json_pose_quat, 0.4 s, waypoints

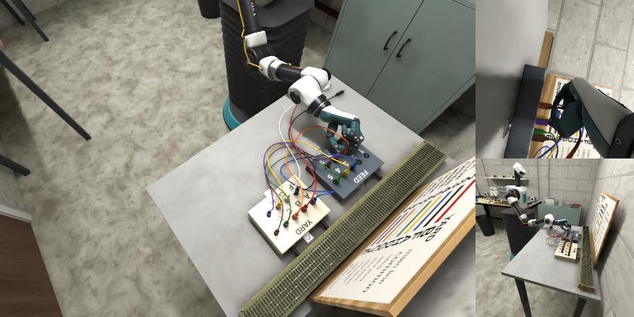R 733 -347 69, 76 -53 -37, 63 75 22, 0, tips 17 37 106, 19 55 107, 6 43 66, -10 41 59, -21 41 53. Base. Camera 829 -791 694, -40 26 -88, 62 78 -5
{"arm": {"position": [0.733, -0.347, 0.069], "rotation": [0.554, 0.342, 0.752, -0.102], "gripper": 0.000, "thumb": [0.017, 0.037, 0.106], "index": [0.019, 0.055, 0.107], "middle": [0.006, 0.043, 0.066], "ring": [-0.010, 0.041, 0.059], "little": [-0.021, 0.041, 0.053]}, "base": [0.000, 0.000, 0.000]}

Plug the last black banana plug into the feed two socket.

{"arm": {"position": [0.714, -0.332, 0.083], "rotation": [0.515, 0.380, 0.764, -0.083], "gripper": 0.005, "thumb": [0.017, 0.033, 0.107], "index": [0.018, 0.062, 0.108], "middle": [0.006, 0.043, 0.071], "ring": [-0.010, 0.040, 0.065], "little": [-0.021, 0.040, 0.058]}}
